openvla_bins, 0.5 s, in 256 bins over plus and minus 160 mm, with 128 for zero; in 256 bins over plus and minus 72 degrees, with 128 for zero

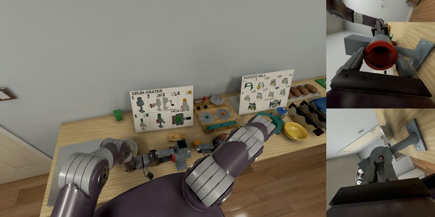R 203 224 824, -100 5 7, 8 85 52, 23. L 45 253 806, 97 -19 14, 1 63 77, 83. Base. Camera 934, 0 -63 -78

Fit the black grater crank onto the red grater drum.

106 128 129 128 128 128 0 128 128 128 128 128 128 197 128 128 128
